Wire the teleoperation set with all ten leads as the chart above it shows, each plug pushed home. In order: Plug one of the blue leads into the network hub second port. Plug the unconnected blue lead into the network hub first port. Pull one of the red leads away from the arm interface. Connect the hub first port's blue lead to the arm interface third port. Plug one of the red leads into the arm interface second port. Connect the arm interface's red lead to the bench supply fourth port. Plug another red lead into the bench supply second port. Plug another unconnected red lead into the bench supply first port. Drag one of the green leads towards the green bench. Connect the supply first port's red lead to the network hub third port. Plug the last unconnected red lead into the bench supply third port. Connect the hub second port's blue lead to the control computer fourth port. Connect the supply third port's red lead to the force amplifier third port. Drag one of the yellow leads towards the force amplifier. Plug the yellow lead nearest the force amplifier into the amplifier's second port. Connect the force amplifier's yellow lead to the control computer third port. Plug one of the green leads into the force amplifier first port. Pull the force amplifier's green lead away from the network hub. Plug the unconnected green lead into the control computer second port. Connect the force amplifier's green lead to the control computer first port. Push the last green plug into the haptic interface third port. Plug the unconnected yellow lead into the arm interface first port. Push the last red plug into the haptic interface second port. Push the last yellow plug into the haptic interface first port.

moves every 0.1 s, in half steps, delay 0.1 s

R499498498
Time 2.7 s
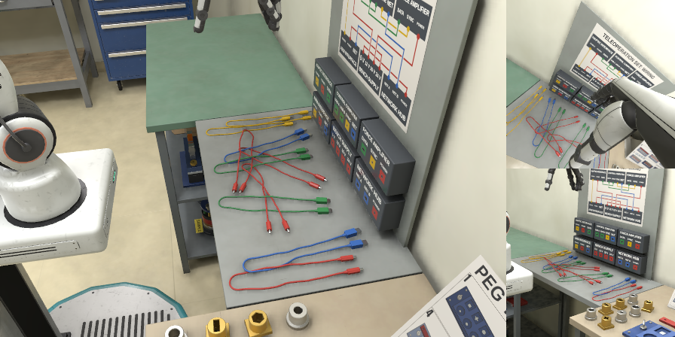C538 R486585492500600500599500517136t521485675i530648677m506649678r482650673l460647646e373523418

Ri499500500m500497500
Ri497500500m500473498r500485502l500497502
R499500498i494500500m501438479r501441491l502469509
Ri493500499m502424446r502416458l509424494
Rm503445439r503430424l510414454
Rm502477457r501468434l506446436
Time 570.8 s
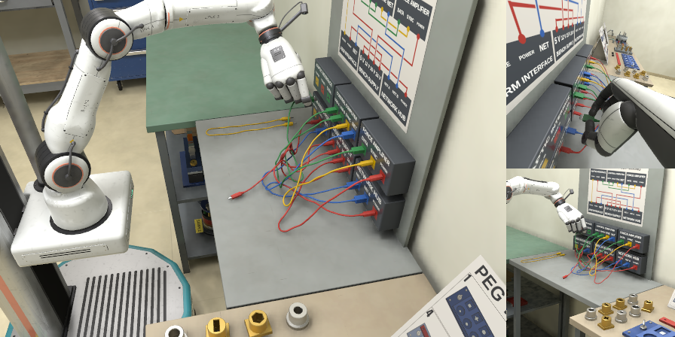C538 R532652519540591505508502400001t524550654i526581657m509565587r485562577l468560571e411591495

R527500502495498498500
R528500503
R522498501t502511495m500500501r500500501l501500501
R515496500
R507498501
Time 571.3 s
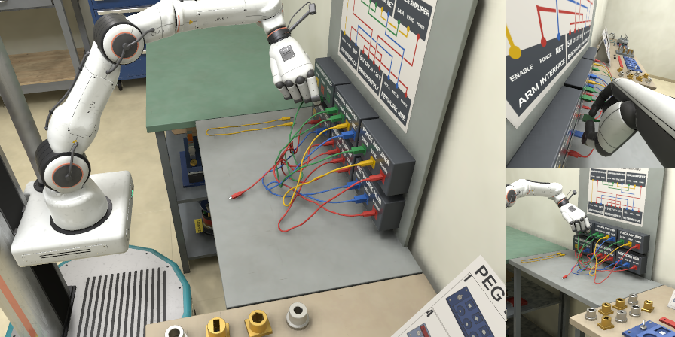C538 R539653520541591503508499400001t524550654i526581657m509564588r486562579l468560572e416595498

R502496499
hold
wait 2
R499498498
R500498500
R502498499
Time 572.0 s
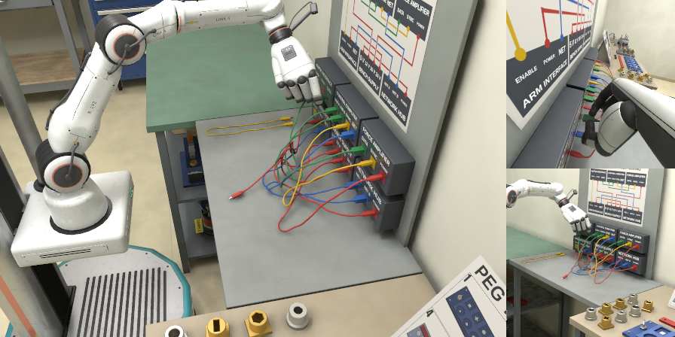C538 R540652520541591503509499400001t524550654i526581657m509564589r486562579l469560572e417596498

R504498498
R506498499
R506498499
Rt502512495i502488494
Rt503515494i503486492
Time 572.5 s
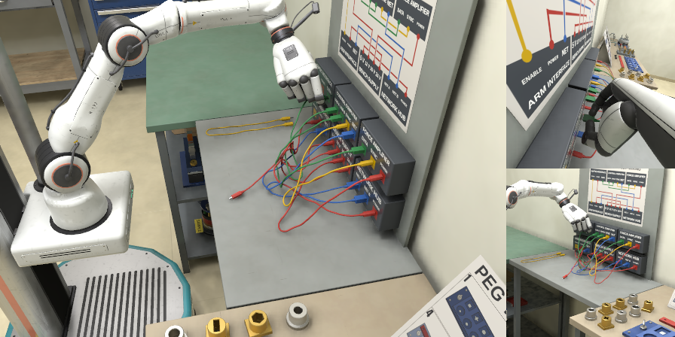C538 R541652520541591503508499400001t524550654i526581657m509564589r486562579l469560572e419597499

Rt503517492i503483490
Rt504519491i504481489
Rt505523489i505478487
R502500499t505524488i505477486
R504500500
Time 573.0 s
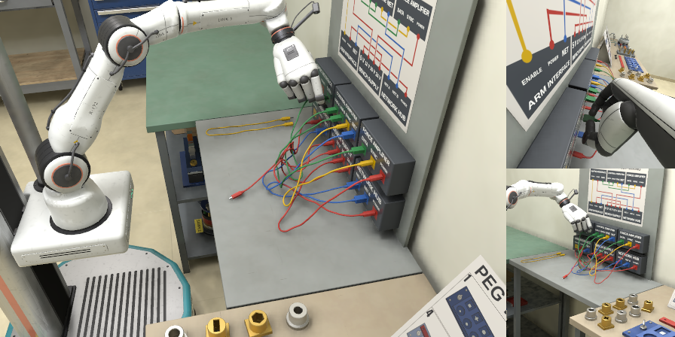C538 R542652520541591503508499400001t523551654i526581657m509564589r486562579l469560572e419597499

R507500501501500497500t505523488
R510498502
R512498502
R514500503
R517500504
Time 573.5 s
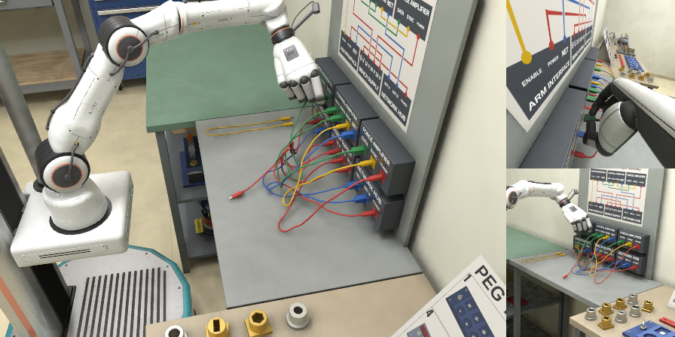C538 R542652521542591503508500400000t522552653i526582657m509564589r486562579l469560572e419597499

R519500503
hold
hold
R512500502
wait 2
R512500503
R511502504
